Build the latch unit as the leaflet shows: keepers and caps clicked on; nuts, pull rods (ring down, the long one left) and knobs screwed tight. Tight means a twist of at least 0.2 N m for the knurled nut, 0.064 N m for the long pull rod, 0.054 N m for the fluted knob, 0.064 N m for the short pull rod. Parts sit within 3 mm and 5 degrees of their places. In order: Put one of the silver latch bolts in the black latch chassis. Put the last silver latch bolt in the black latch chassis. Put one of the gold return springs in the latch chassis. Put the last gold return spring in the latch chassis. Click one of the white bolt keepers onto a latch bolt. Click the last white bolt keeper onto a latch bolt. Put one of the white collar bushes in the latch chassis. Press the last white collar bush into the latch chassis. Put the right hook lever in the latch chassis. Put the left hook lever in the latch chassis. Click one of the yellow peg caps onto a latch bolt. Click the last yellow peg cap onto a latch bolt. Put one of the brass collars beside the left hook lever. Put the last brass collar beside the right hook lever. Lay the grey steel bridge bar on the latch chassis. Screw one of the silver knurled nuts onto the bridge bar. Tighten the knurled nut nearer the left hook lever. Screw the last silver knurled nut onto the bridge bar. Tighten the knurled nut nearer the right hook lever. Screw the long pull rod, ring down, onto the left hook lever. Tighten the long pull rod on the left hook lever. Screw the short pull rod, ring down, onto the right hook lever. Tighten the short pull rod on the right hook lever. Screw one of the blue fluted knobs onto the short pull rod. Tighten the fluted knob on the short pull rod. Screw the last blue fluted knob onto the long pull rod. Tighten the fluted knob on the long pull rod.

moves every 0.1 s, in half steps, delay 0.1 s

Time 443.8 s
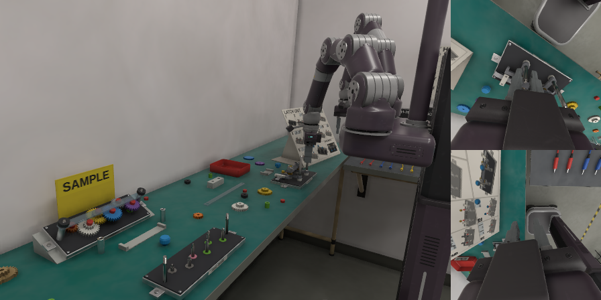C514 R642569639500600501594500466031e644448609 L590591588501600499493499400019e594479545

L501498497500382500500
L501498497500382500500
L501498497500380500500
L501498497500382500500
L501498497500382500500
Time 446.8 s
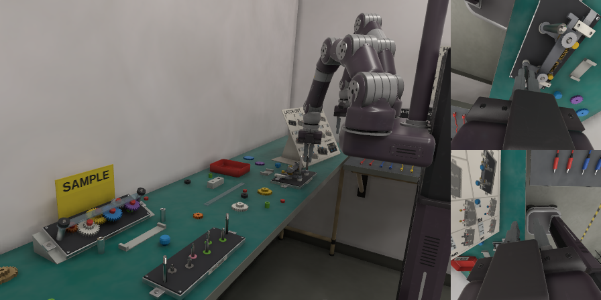C514 R642569639500600501594500466031e644448609 L590591588500600499408501539008e594479545

L501498497502616499500
L501498497500618500500
L501498497500620500500
L502498499500618500500
L501498497500618500500
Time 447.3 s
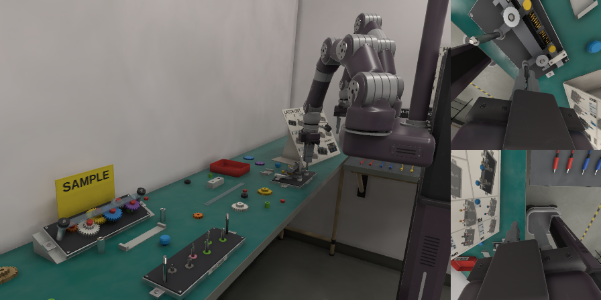C514 R642569639500600501594500466031e644448609 L590591588500600499494501600008e594479545

L501498497500618500500
L501498497500618500500
L501498497500618500500
L501498497500618500500
L501498497500620500500
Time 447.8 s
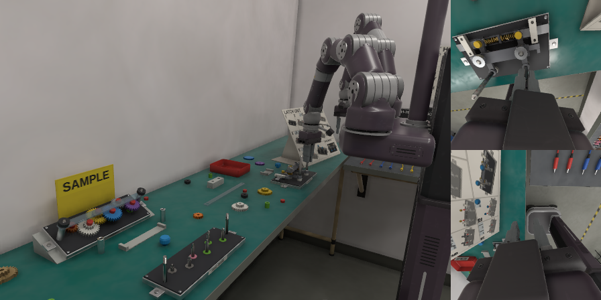C514 R642569639500600501594500466031e644448609 L590591588500600499586500550008e594479545

L501498497500620500500
L501498497500618500500
L501498497500618500500
L501498497500618500500
L502498499500618500500
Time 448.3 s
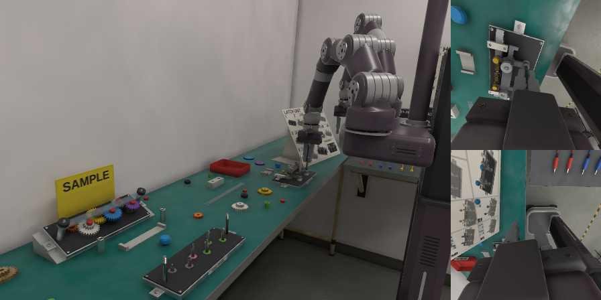C514 R642569639500600501594500466031e644448609 L590591588500600499583499444008e594479545

L502498499502618499500
L501498497502616499500
L501498497501618502500
L501498497501618502500
L501498497500618500500
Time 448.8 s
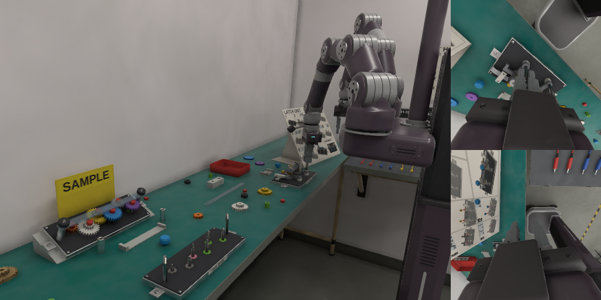C514 R642569639500600501594500466031e644448609 L590591588500600499486499401008e594479545

L499498498502618499500
L499498498502618499500
L501498497500616500500
L501498497500578500500
L502498499502530499500
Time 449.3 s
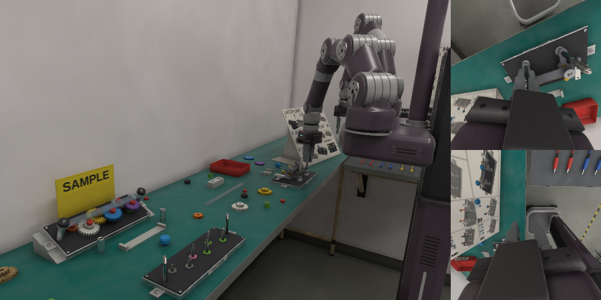C514 R642569639500600501594500466031e644448609 L590591588500600499409500458008e594479545

hold
L501498497
L501498497500500500500
hold
L501498497500500500515
L501498497500500500510
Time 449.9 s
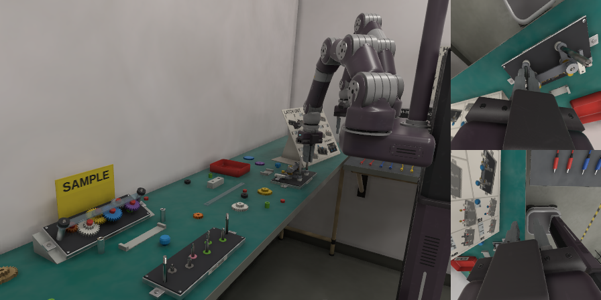C514 R642569639500600501594500466031e644448609 L590591588501600499404500470008e594479545

hold
hold
L501498497501482502500
L501498497501436502500
L501498497500398500500
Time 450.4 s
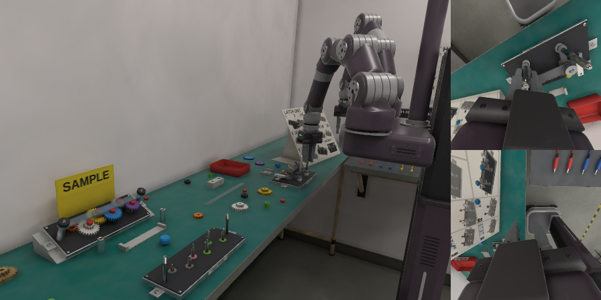C514 R642569639500600501594500466031e644448609 L590591588500600500409500460018e594479545

L501498497500382500500
L501498497500380500500
L501500497500382500500
L501500497500382500500
L501498497500380500500
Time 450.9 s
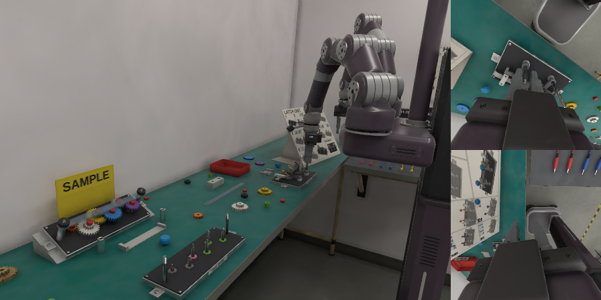C514 R642569639500600501594500466031e644448609 L590592588500600499494499400018e594479545

L501498497500382500500
L501498497500382500500
L499498498500382500500
L499498498500382500500
L501498497500382500500
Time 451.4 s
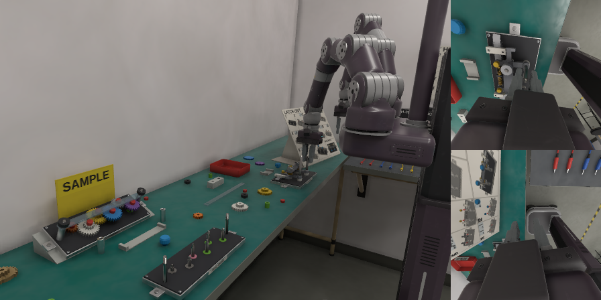C514 R642569639500600501594500466031e644448609 L590591588500600499587500451018e594479545

L501498497500382500500
L501498497500382500500
L501498497500382500500
L502498499500382500500
L502498499500382500500
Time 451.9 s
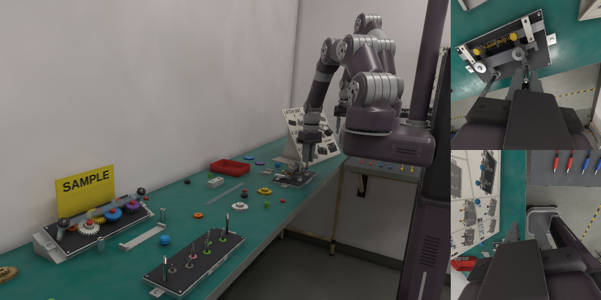C514 R642569639500600501594500466031e644448609 L590591588500600499582501557018e594479545

L501498497500382500500
L501498497503380501500
L501498497501380502500
L501498497500382500500
L501498497502384499500
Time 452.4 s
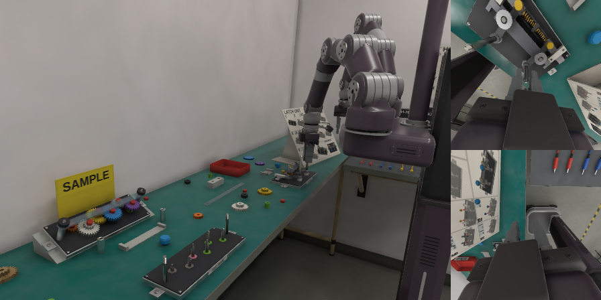C514 R642569639500600501594500466031e644448609 L590591588500600499484501599018e594479545

L501498497502382499500
L501500497500382500500
L501500497500382500500
L501498497501400502500
L501498497500446500500
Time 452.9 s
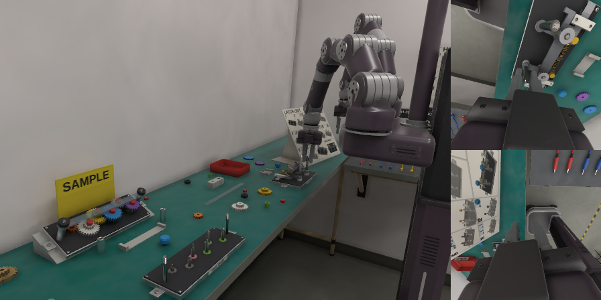C514 R642569639500600501594500466031e644448609 L590592588501600500405501531018e594479545

L501498497
hold
hold
L501498497501500502481
hold
hold
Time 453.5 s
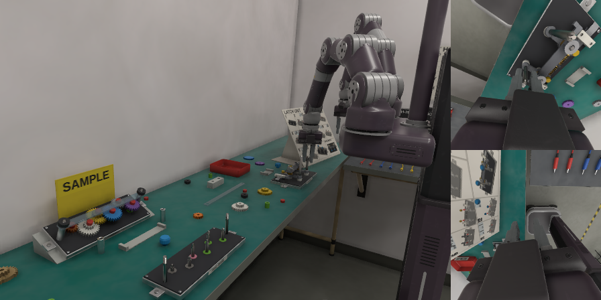C514 R642569639500600501594500466031e644448609 L590591588500600500401500517009e594479545

hold
L501498497500520500500
L501498497500564500500
L502498499500602500500
L502498499500616500500
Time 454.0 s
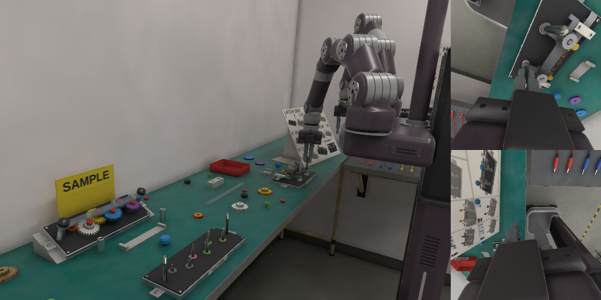C514 R642569639500600501594500466031e644448609 L590591588500600500407500537008e594479545

L501498497500618500500
L501498497500620500500
L501498497500618500500
L501498497500616500500
L501498497500618500500
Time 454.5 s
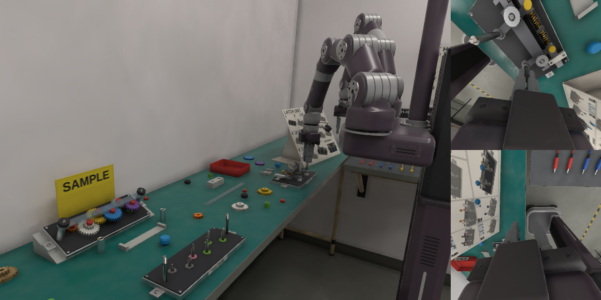C514 R642569639500600501594500466031e644448609 L590591588500600500492500600008e594479545

L501498497500620500500
L501498497500620500500
L502498496500618500500
L502498496500618500500
L501498497500616500500
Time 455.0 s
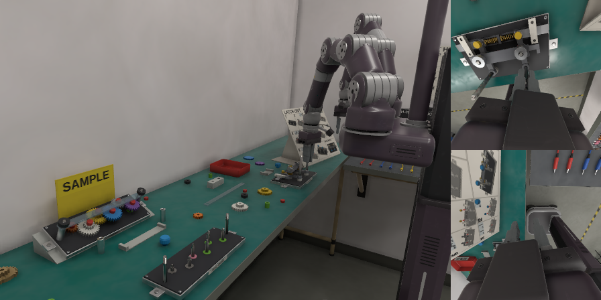C514 R642569639500600501594500466031e644448609 L590592588500600500587500550008e594479545

L501498497498618501500
L501498497500618500500
L501498497500618500500
L501498497500618500500
L502498499500618500500
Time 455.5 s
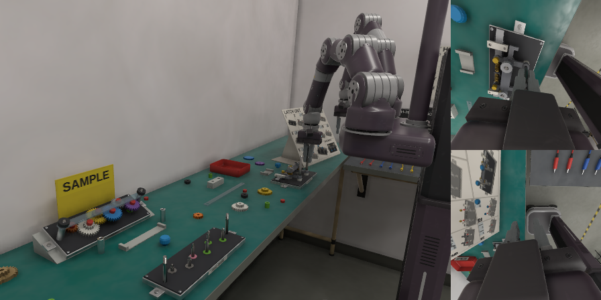C514 R642569639500600501594500466031e644448609 L590592588501600499589499454008e594480545

L502498499502620499500
L499498498503620501500
L499500498503618501500
L501498497500616500500
L501498497500618500500
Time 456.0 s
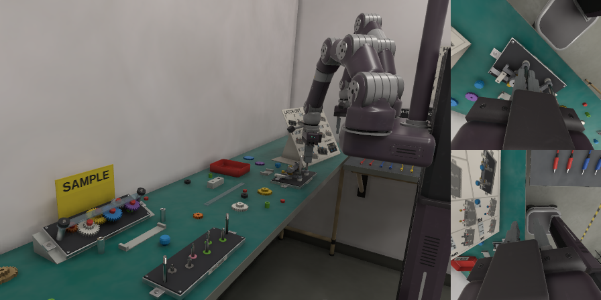C514 R642569639500600501594500466031e644448609 L590592588500600499486499401008e594479545

L500498500500618500500
L499498498502618499500
L499500498502600499500
L501500497501554502500
L501498497501516502500
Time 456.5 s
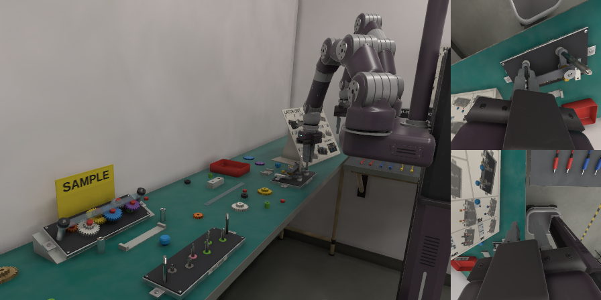C514 R642569639500600501594500466031e644448609 L590592588500600499407500464008e594480545

hold
hold
L499498498500498500514
L499498498500500500510
hold
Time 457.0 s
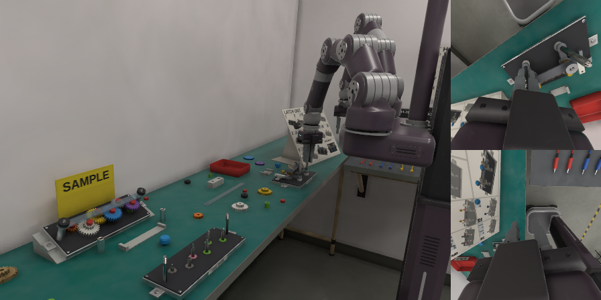C514 R642569639500600501594500466031e644448609 L590592588500600499405500470020e594479545

hold
L502498499500482500500
L501498497500438500500
L501498497500402500500
L501498497500388500500
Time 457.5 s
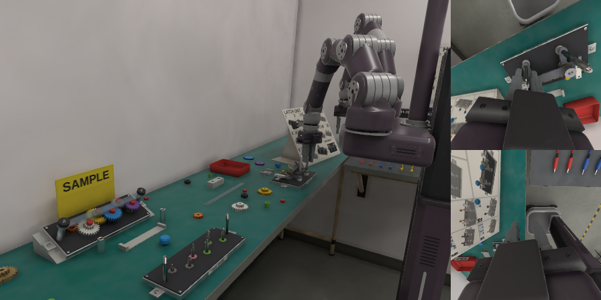C514 R642569639500600501594500466031e644448609 L590592588500600499413500451018e594480545

L501500497500386500500
L501500497500386500500
L501498497500386500500
L501498497500386500500
L501498497500386500500
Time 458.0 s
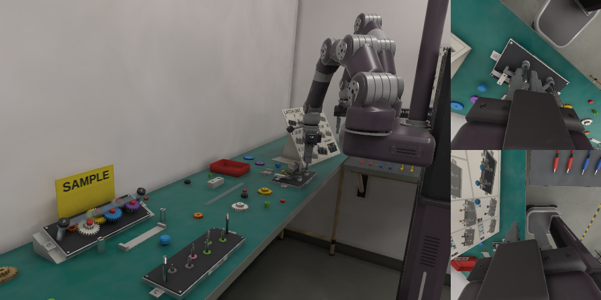C514 R642569639500600501594500466031e644448609 L590592588501600499500499400018e593480545

L501498497500386500500
L501498497500388500500
L501498497498386501500
L501498497498386501500
L502498499500386500500
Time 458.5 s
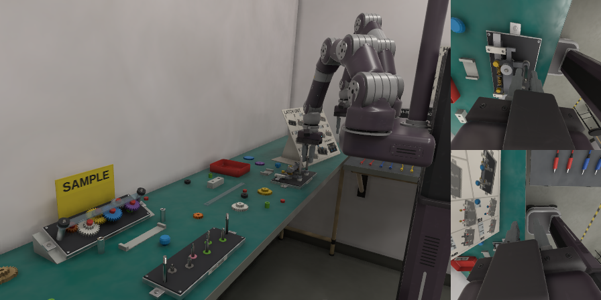C514 R642569639500600501594500466031e644448609 L590592588500600499588499452018e594480545

L502498499502404499500
L501498497502448499500
L501498497500486500500
hold
hold
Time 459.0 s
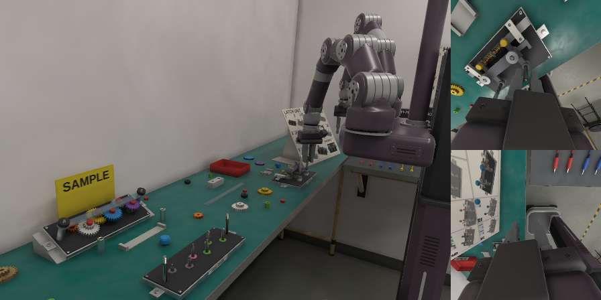C514 R642569639500600501594500466031e644448609 L590592588500600499599500517018e594479545

L501498497500500500481
hold
hold
hold
L501498497500516500500
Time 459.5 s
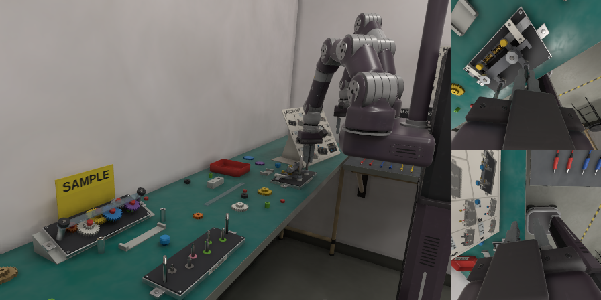C514 R642569639500600501594500466031e644448609 L590592588500600499599500517009e594479545

L501500497500556500500
L501500497500590500500
L501500497500602500500
L501500497500604500500
L501500497500604500500
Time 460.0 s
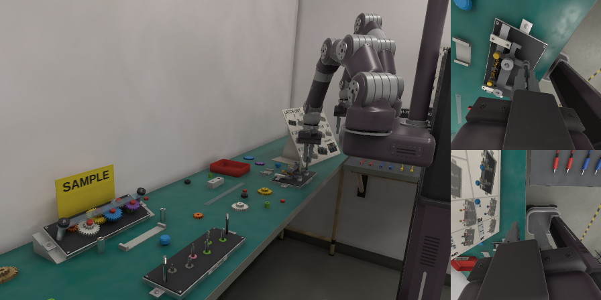C514 R642569639500600501594500466031e644448609 L590592588500600499595499469009e594480546

L501500497500604500500
L501500497500604500500
L501500497502604499500
L501500497502604499500
L501500497500588500500
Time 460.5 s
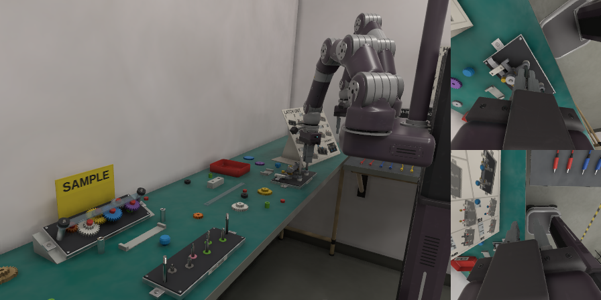C514 R642569639500600501594500466031e644448609 L590592588500600499527499404009e594480545

L502500499500548500500
hold
hold
R501498497500500500510 L502500499501500502514
hold
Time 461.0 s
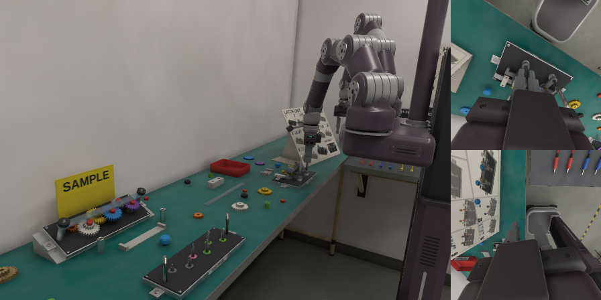C514 R642569639500600501594500466031e644448609 L590592588500600499477499403009e594480546

hold
hold
R498498497500498500500 L501494497
R484508489500472500500 L501472497
R464520478500438500500 L500444496502498499500
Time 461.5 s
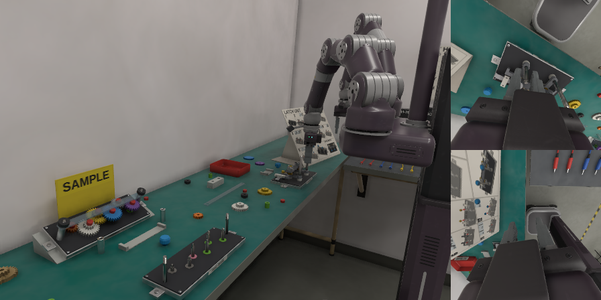C514 R642569639500600500594500467041e644448609 L590592588500600499477499403023e594480546

R450530470500416500500 L485428469500480500500
R443532468501406502500 L468426435499458498500
R442532469501404502500 L453446409499446498500
R441534467500402500500 L445472390498442501500
R442538469501402502500 L443488382498442501500
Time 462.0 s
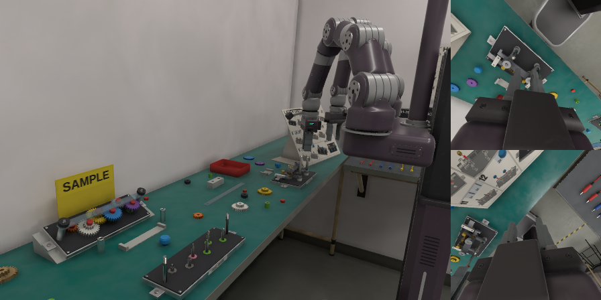C514 R629577632500600500591499541041e633453612 L584576576500600500502500400023e590463534

R444540469501402502500 L441490383497442499500
R456538476501416502500 L443492382497442499500
R470534484498434501500 L442492381497442499500
R485522488500460500500 L442492381498442501500
R496508493501486502500 L442492381497442502500
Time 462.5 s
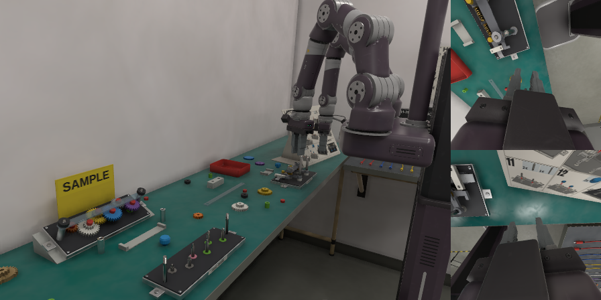C514 R615588626500600500533500595041e621461614 L568573546501600501553500415023e581453517

R501498497501498502500 L443492379496442500500
L441492379497442499500
L442492381498442501500
L442492381497442502500
L441492379496442500500
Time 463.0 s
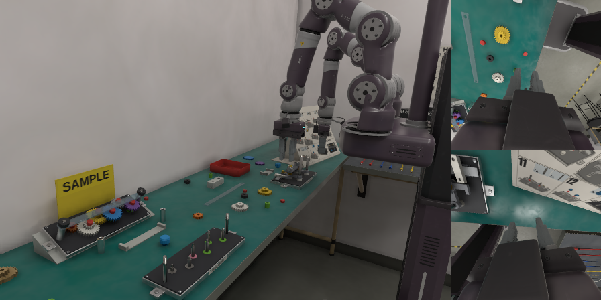C514 R615589625500600500526500597041e620462615 L552571515502600502589499455023e571449499

L442492381496442500500
L447494384496446500500
L451494396496452500500
L463494421496462500500
L478496448495474503500
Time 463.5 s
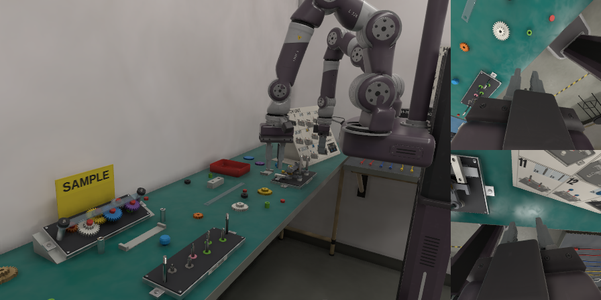C514 R615589625500600500526500597041e620462615 L537569486502600502600498503023e564448481

L490498470497486502500
hold
hold
hold
B499502500
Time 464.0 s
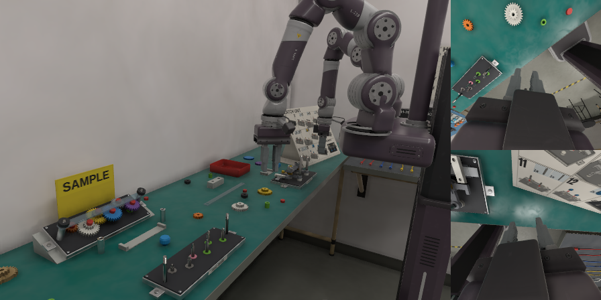C514 R615589625500600500526500597041e620462615 L534569479501600501599499516023e562448478

B495512499
B489526498
B483538497
B480546497
B479548496
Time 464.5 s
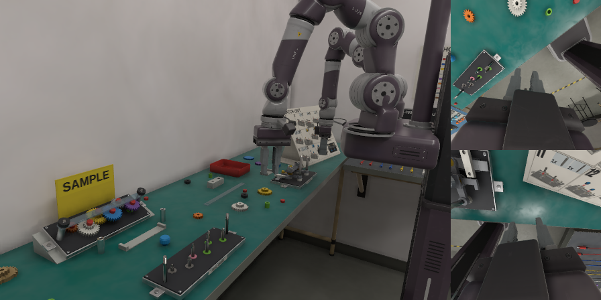C514 R614589615500600500527500596041e619462604 L532569469501600500599499515023e561448467

B481543496
B486532498
R503504508 B492518499
hold
hold
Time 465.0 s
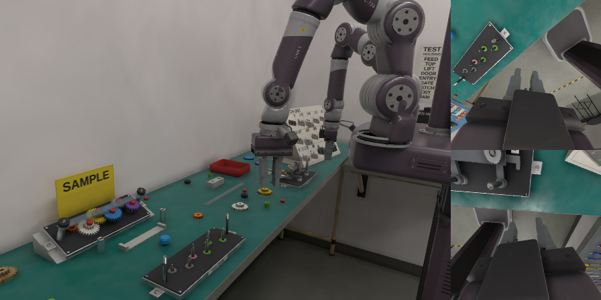C514 R612588592500600501528499596041e617463584 L529569447501600501599499514023e558448447

hold
hold
L500500493500500500500
hold
hold
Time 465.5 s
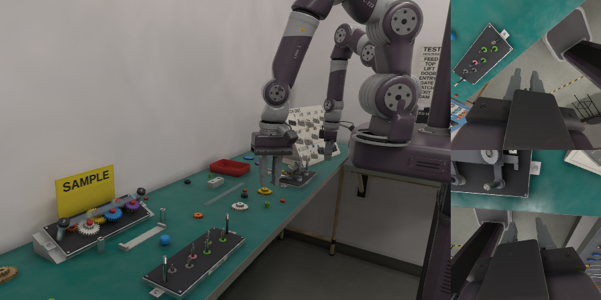C514 R613589593500600500528500596041e617462584 L529569448501600500599499514023e558448447

hold
R473498517
R444498534
R417498549
R400498560
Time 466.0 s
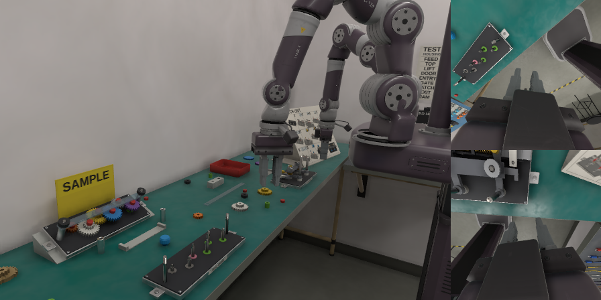C514 R607589597500600500528500596041e614463583 L530569448501600500599499514023e558448447

R394498564
R394500564
R394500564
R395504563
R405520556
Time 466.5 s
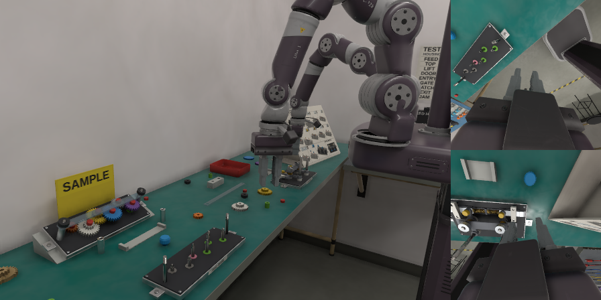C514 R581589612501600500528500596041e601473584 L529569448501600500599499514023e558448447

R423538547
R452544529
R482538512
R498522501
hold
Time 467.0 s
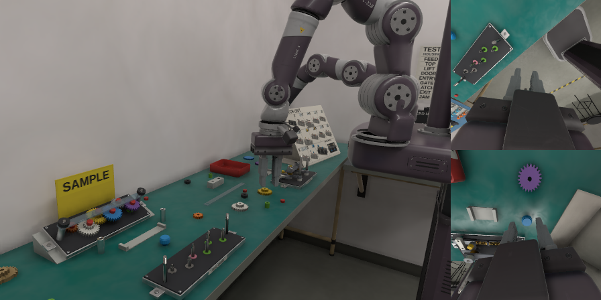C514 R561597625501600500528500596041e594492586 L529569448501600500599499514023e558448447

hold
hold
R512518497
R522536493
R518546495
